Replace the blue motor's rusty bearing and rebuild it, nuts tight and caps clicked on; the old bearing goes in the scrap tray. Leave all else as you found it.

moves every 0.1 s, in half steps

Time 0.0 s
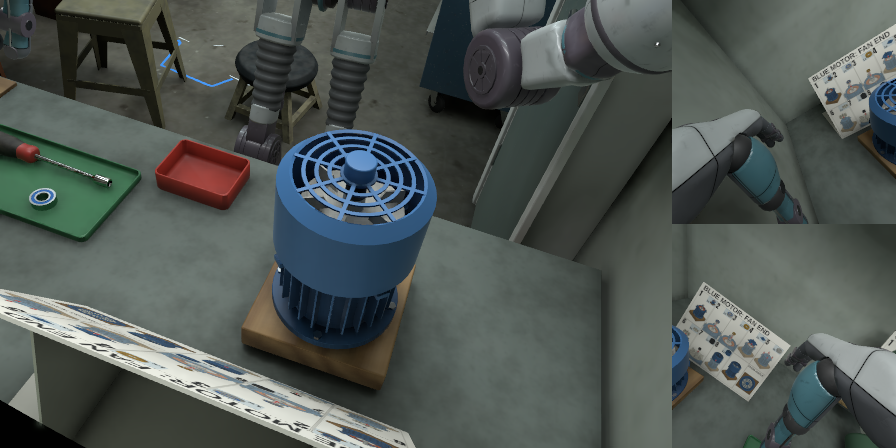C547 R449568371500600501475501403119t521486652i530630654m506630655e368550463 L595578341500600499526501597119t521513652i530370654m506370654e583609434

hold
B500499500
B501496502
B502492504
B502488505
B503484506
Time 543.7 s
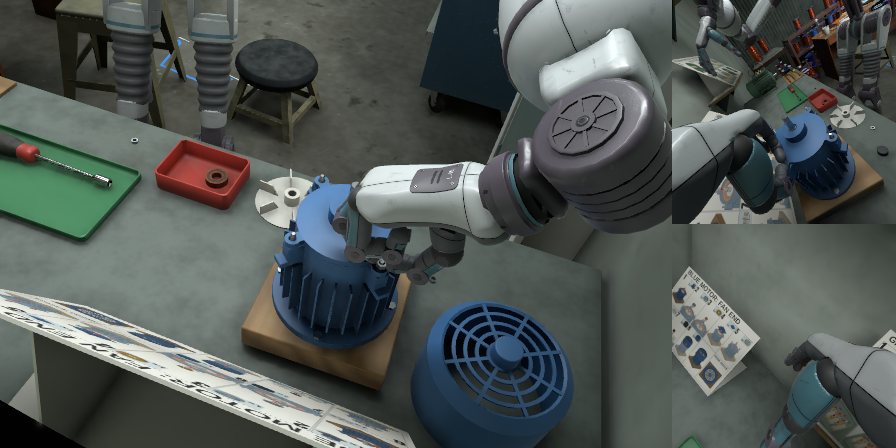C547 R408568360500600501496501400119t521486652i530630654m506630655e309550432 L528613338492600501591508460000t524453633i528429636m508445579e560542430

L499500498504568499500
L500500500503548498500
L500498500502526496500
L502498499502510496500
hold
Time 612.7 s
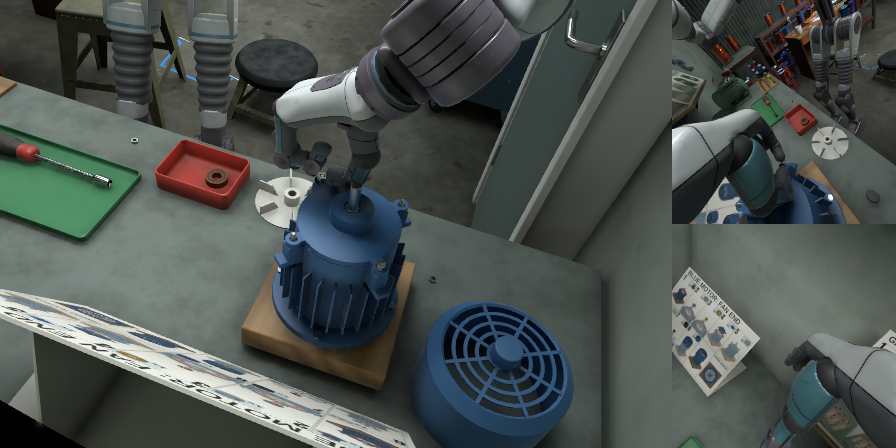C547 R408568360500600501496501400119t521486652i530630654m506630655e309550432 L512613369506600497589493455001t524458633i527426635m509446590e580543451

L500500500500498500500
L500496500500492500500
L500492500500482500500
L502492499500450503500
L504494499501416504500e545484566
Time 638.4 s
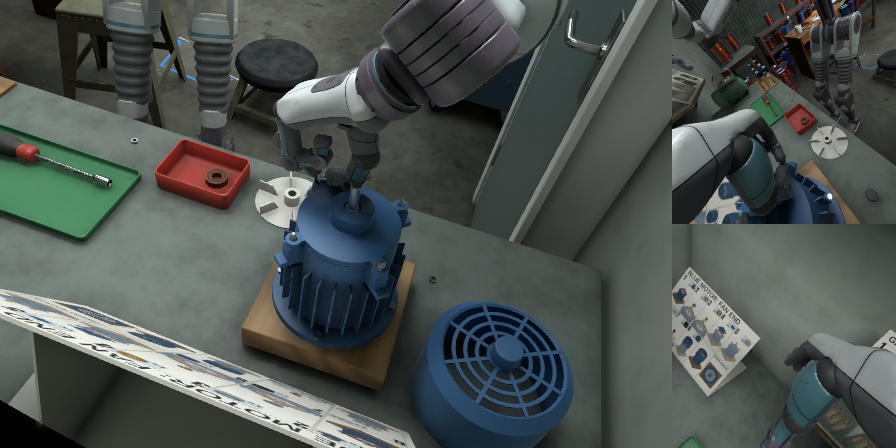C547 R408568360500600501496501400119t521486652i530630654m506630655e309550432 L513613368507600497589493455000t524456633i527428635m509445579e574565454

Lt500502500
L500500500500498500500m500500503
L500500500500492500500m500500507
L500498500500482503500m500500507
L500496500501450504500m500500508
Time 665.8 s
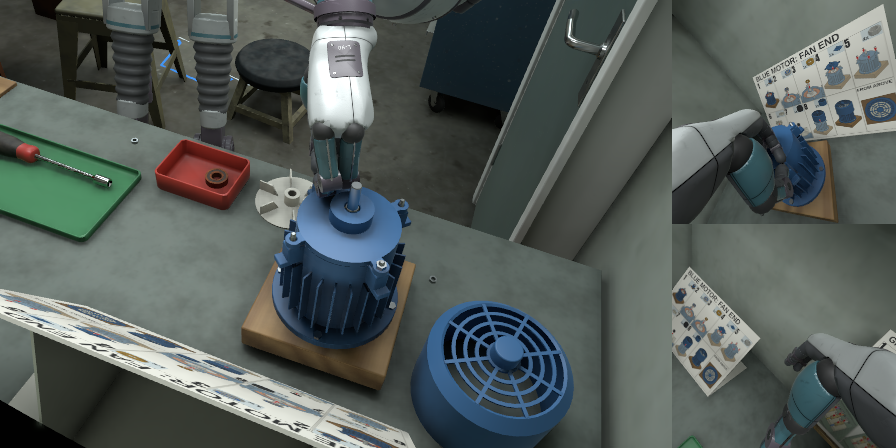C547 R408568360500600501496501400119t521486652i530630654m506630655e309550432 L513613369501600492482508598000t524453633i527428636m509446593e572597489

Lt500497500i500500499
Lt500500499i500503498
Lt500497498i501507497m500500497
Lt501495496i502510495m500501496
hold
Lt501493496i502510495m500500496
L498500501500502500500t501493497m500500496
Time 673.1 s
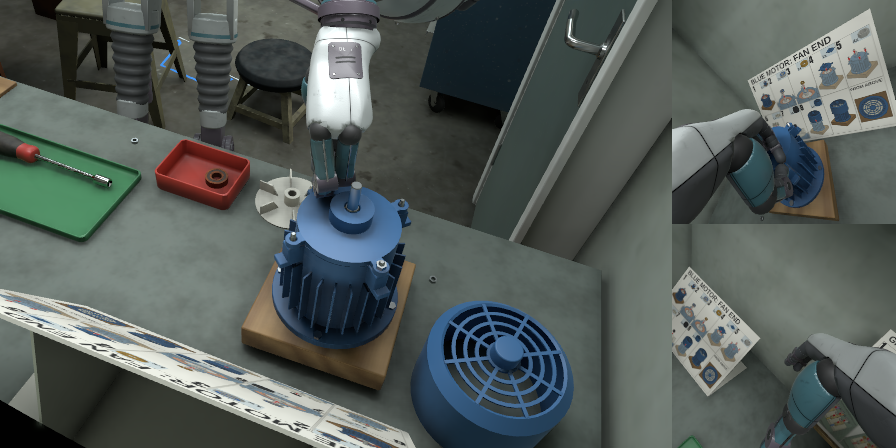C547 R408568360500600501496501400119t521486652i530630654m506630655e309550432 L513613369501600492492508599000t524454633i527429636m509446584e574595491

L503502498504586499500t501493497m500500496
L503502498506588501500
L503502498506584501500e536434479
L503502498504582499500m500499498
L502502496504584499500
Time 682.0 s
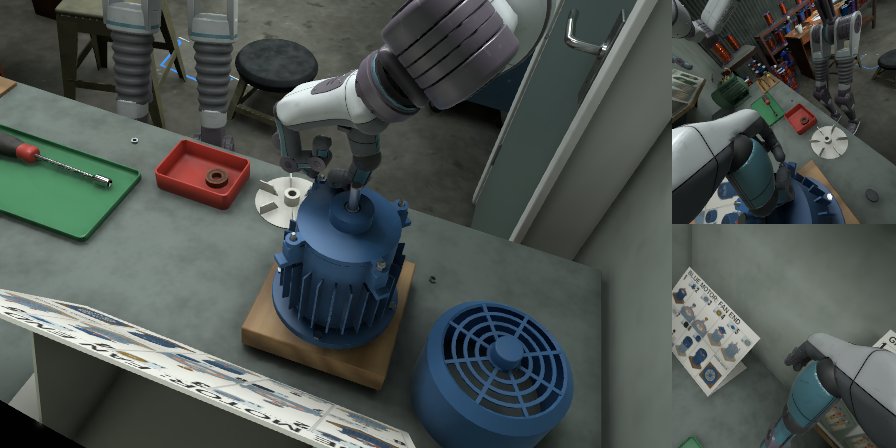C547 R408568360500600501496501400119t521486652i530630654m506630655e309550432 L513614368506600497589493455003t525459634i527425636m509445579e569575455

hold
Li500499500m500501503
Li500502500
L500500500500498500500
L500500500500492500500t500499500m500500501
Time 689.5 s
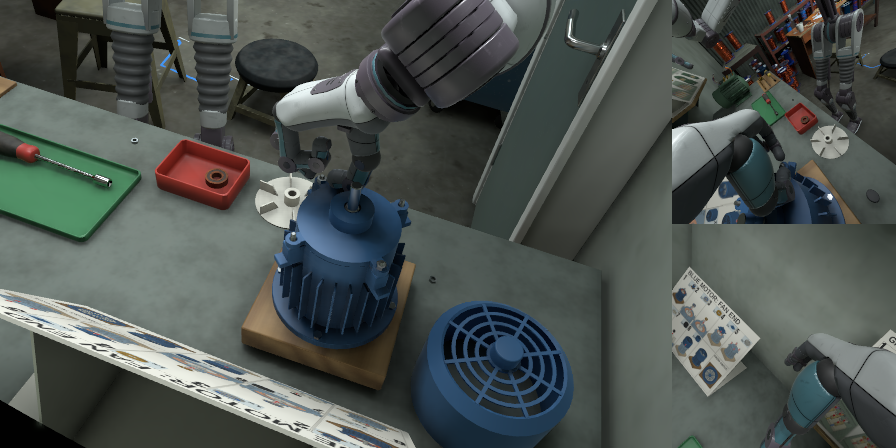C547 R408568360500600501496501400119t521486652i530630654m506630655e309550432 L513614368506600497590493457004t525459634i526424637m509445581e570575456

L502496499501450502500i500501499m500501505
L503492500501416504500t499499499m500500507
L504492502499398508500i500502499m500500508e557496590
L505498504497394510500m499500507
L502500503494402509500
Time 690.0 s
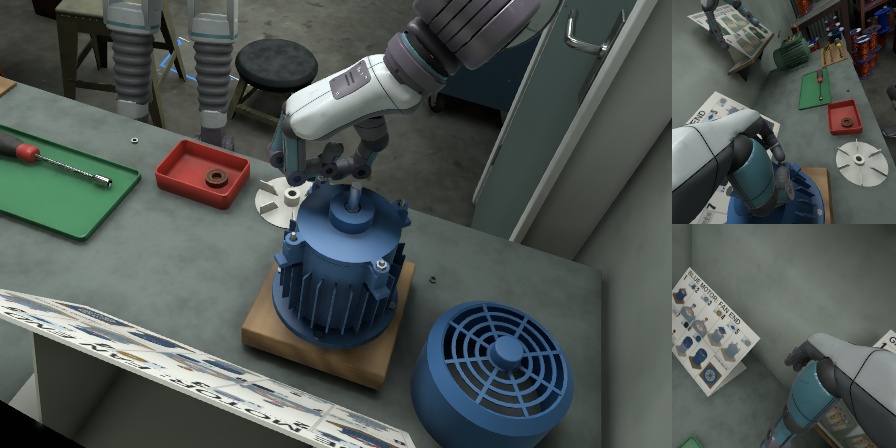C547 R408568360500600501496501400119t521486652i530630654m506630655e309550432 L513613368503600501595497530002t524458633i527425636m509445590e580575473

L500500503493412507500
L500498503493416507500m500500501
L497500502492418506500e503534562
L498500504491418504500m500500501e469584552
L499504506492416503500e458588538
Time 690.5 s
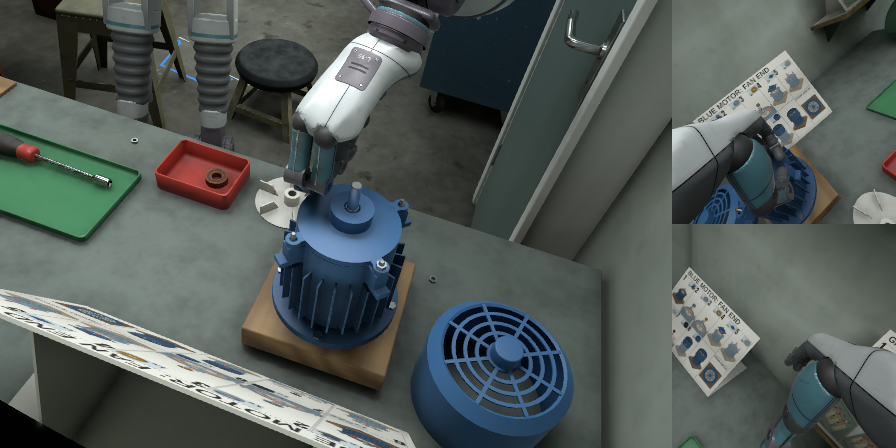C547 R408568360500600501496501400119t521486652i530630654m506630655e309550432 L513612369497600497546504589001t524458633i527426636m508446592e583581490

L500502503494416499500
L498502501493422497500
L497506502495438496500
L497506502498458497500
L497502500499478496500
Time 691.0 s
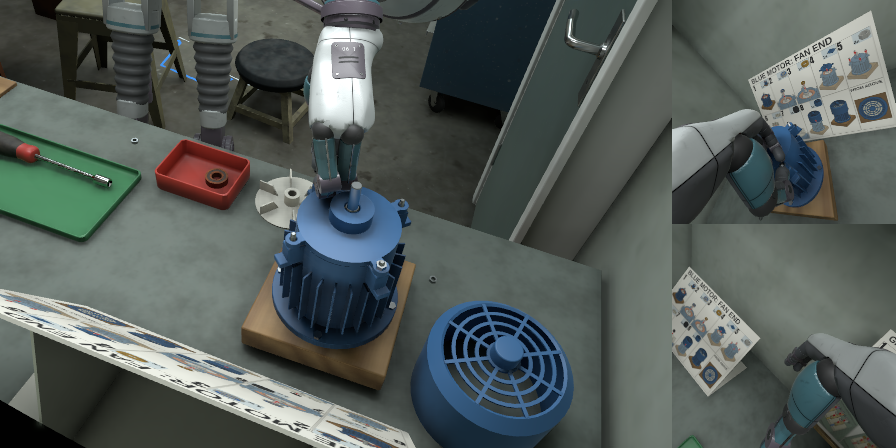C547 R408568360500600501496501400119t521486652i530630654m506630655e309550432 L513613369500600492485508599001t524458633i527426636m508446593e573596491

L500502500500492497500
L500500500
hold
Lt500498500i500502500
Lt500495500i501505500
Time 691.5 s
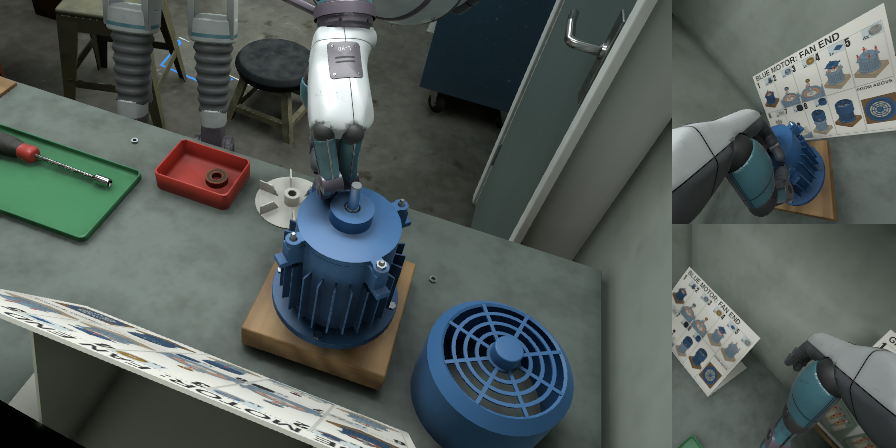C547 R408568360500600501496501400119t521486652i530630654m506630655e309550432 L513613369501600492482508598000t524457633i527427636m508446593e571597490

Li501505500
L502502499t500496500i501505500
Lt500497500i500500499
L500502500t501495497i501506496m500500499
L500502500500502500500t503485491i503515491m500500497
L500502500500508500500t504477485i505524485m500501496
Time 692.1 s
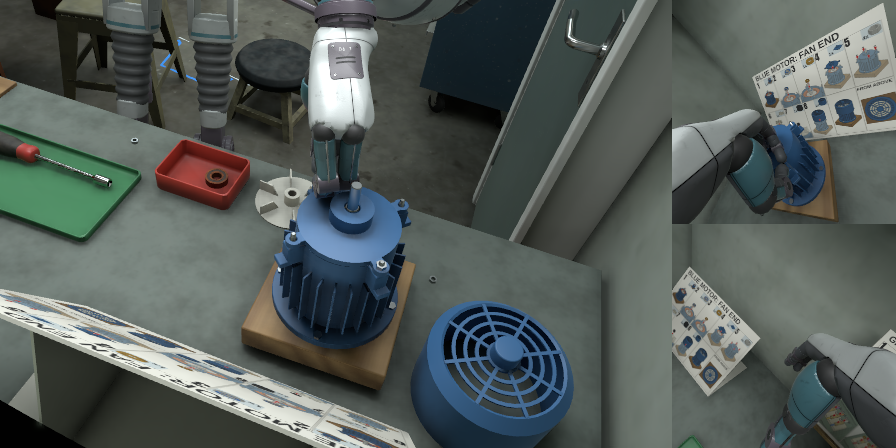C547 R408568360500600501496501400119t521486652i530630654m506630655e309550432 L513613369501600492483508598000t524453633i531430636m508446591e572597490

L500502500500520500500t504475483i504525483m500500496
L500502500503550500500i502525483m501500496
L503502498504578499500t506474483m501500496
L503502498504588499500m500500496
L503504498506586501500m500500496e534442485
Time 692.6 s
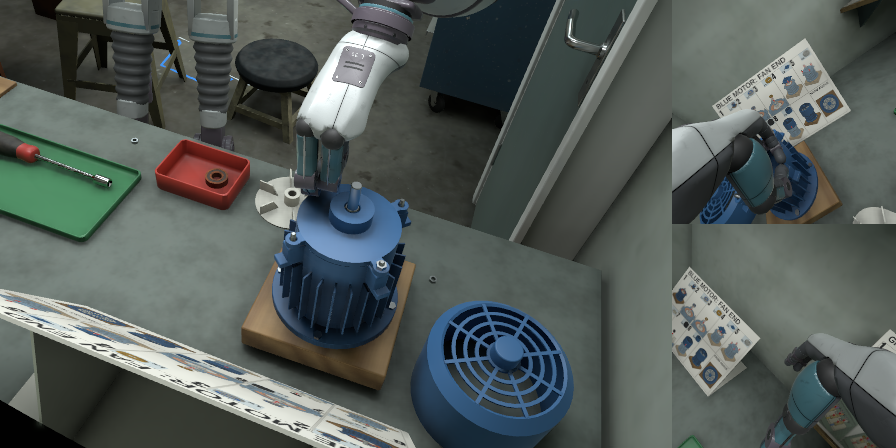C547 R408568360500600501496501400119t521486652i530630654m506630655e309550432 L513613369499600495540505591000t524454634i527429636m509446584e582584491

L502504496506586501500
L502504496504586499500m500500496
L500504497505582496500
L499504498505574496500
L498504501503556498500m500499498
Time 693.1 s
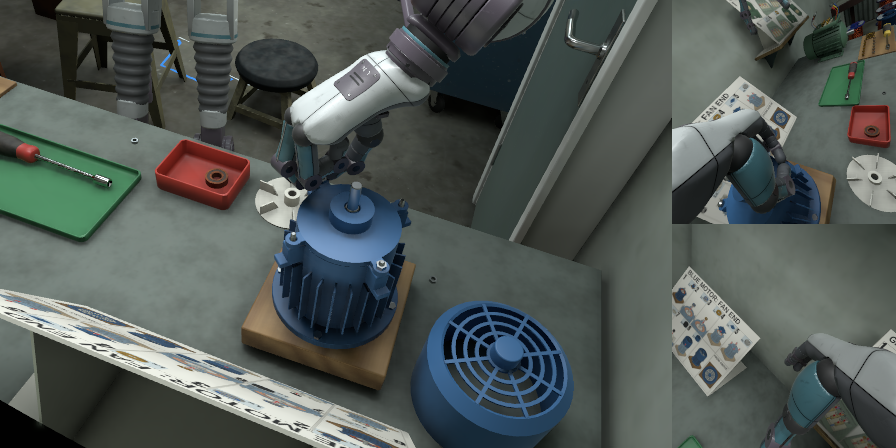C547 R408568360500600501496501400119t521486652i530630654m506630655e309550432 L513613368500600500591500542000t527454634i527429636m509446580e581578479

L500504503503538498500
L498504504500520497500
L498504504500508497500
hold
hold
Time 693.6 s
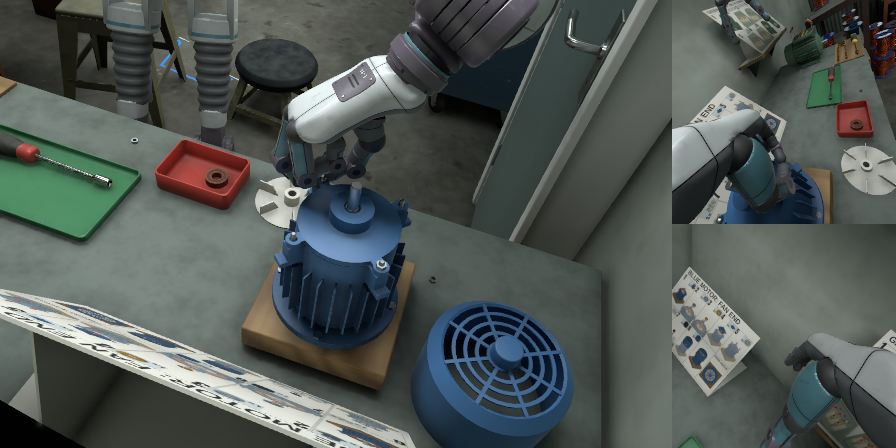C547 R408568360500600501496501400119t521486652i530630654m506630655e309550432 L513613368501600500595499530000t528453634i527429636m509445579e578579474

Lt500481488i504519488m500499500
Lt500494497i501506497m500499500
Lt500501500i500499500m500501500
Lm500501500
Lt501501500
Lt501502500i500498500
Lt500504500i499496500
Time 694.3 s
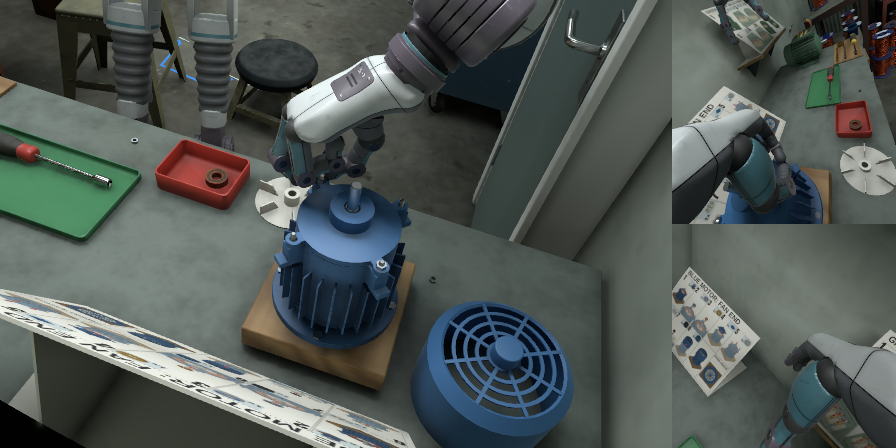C547 R408568360500600501496501400119t521486652i530630654m506630655e309550432 L513614368502600500596498530000t528455634i527428636m509445579e579579474

Lt500505500i499494500
Lt500503500i499494501
Li500497500
Lt498500500i500501500m500501506
Lm500502509
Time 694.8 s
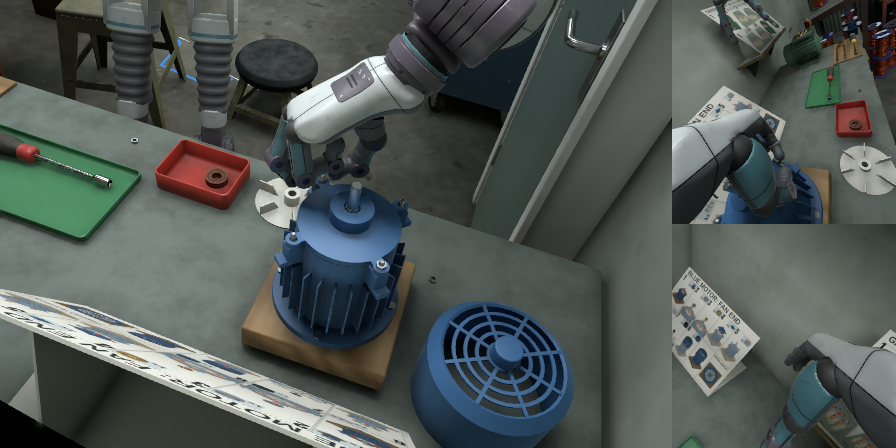C547 R408568360500600501496501400119t521486652i530630654m506630655e309550432 L513614368502600500596498530004t527459634i526423636m509446582e579579474

L502496499t497500499i500502499m500502509
L505482496m500499508
L508466494
L513458488t499500500i500501500m500498504
L516462484
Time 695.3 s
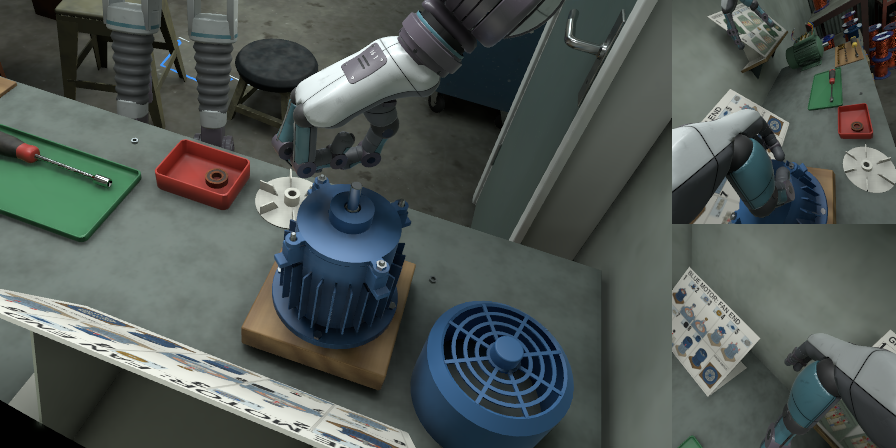C547 R408568360500600501496501400119t521486652i530630654m506630655e309550432 L515606366502600500596498530003t524459633i526425635m509446592e579576472

L510480490
hold
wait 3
L500500500
hold
hold
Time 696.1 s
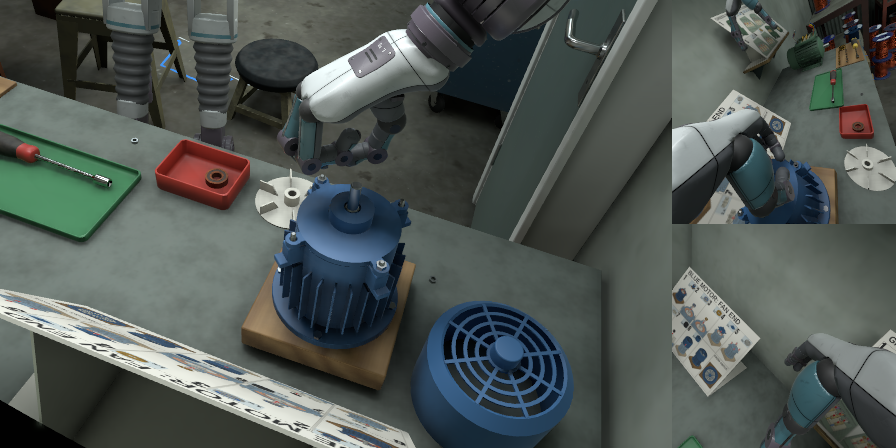C547 R408568360500600501496501400119t521486652i530630654m506630655e309550432 L516605366502600500596498530003t524459633i527425635m509445593e579575471

L498504501498484501500
L498508504498466501500
L496512508497446502500
L493514510495430504500
L492516513494420505500e522508568
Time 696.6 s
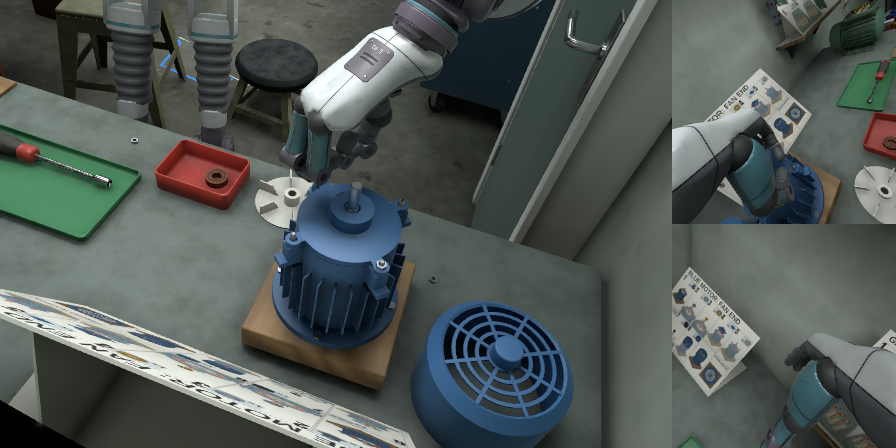C547 R408568360500600501496501400119t521486652i530630654m506630655e309550432 L515608367500600499573501569003t524459633i527425635m509445593e584575481

L491516511492420506500e496546562
L491516509494428505500e478562548
L493516507495438504500e476552532
L495516504496458501500
L497524502497478500500
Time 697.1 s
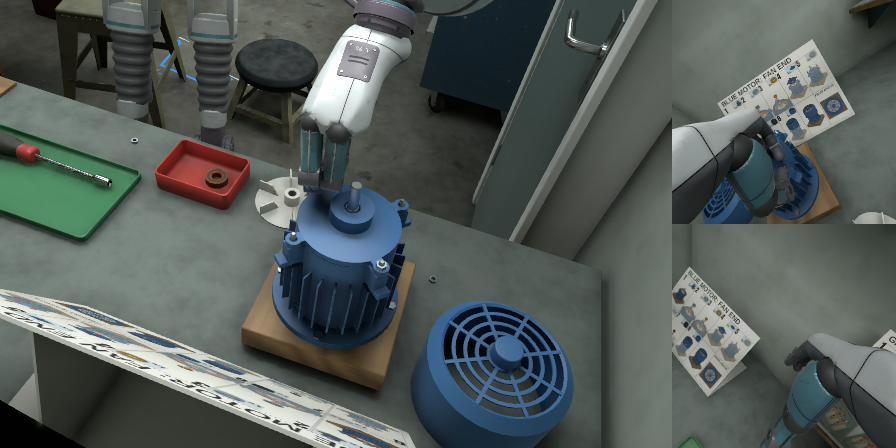C547 R408568360500600501496501400119t521486652i530630654m506630655e309550432 L513612369498600494527506596003t524459633i527425635m509445593e580587491

L500516500
hold
hold
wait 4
L498500501t500497500i500503500
Lt500495500i501505500
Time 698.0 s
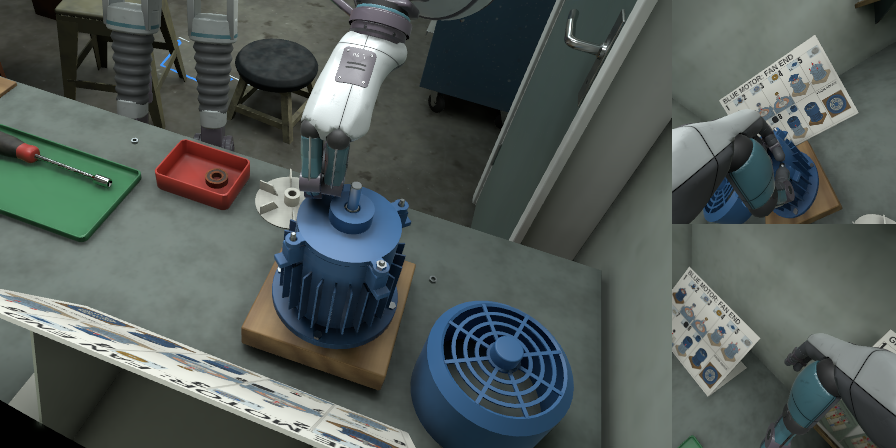C547 R408568360500600501496501400119t521486652i530630654m506630655e309550432 L513614369498600494525507596002t524458633i527426635m509445593e579588492

Li501505500
Lt500496500i501505500
Lt500497500i500500499
Lt501498498i501505497
L501502502500504500500t502488493i503514492m500500497
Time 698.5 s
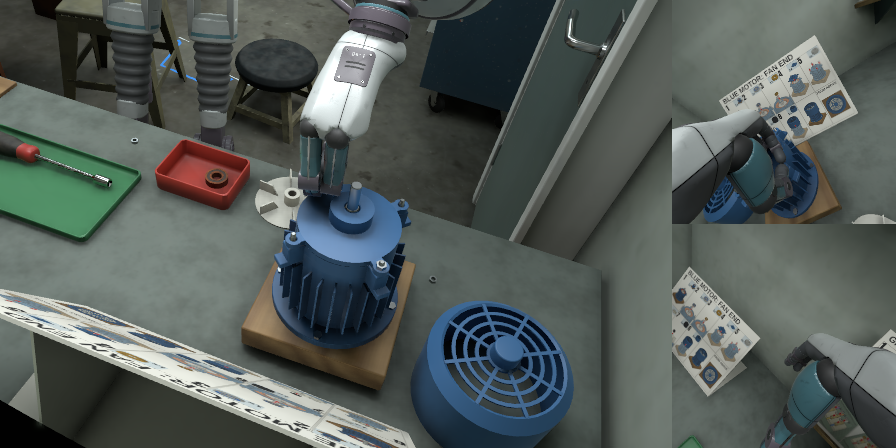C547 R408568360500600501496501400119t521486652i530630654m506630655e309550432 L513613369498600494526507596000t524454633i527429636m509445593e579588492

L500500500500512500500t504479487i505523486m500501496
L500500500502532499500t503476485i504525483
L500502500504552499500t504475484i504526482m500500496
L502502499504562499500m500500496
L500502497503562498500m500500496
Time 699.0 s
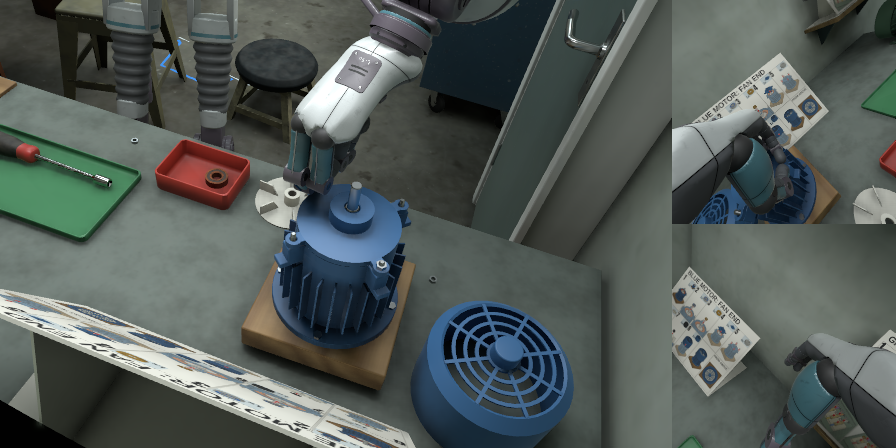C547 R408568360500600501496501400119t521486652i530630654m506630655e309550432 L513613369498600497561504579000t525454634i527429637m509446586e583582489

L500502497503552498500m500500496
L499502498503540498500
L500502500502522499500m500500496
hold
L500502500501502502500t500474483m500499497
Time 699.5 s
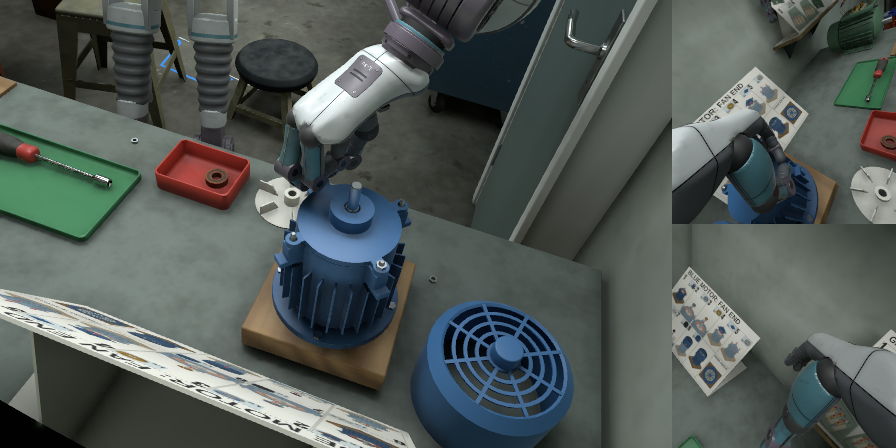C547 R408568360500600501496501400119t521486652i530630654m506630655e309550432 L513613368499600498578502562000t528454634i527429637m509446581e582580484

hold
hold
L498502501t500480488i505521487
Lt500493496i502508496
Lt500501500i500499500
hold
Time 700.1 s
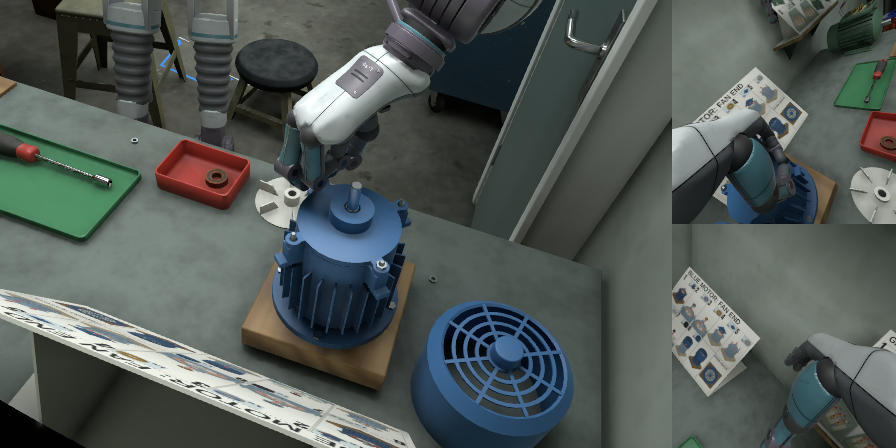C547 R408568360500600501496501400119t521486652i530630654m506630655e309550432 L513613368498600499578502562000t527455634i527429637m509445580e582580483

Lt500501500
Lt500502500i499498500
Lt500504500i499496500
Li499494500
Li500496500m500501502
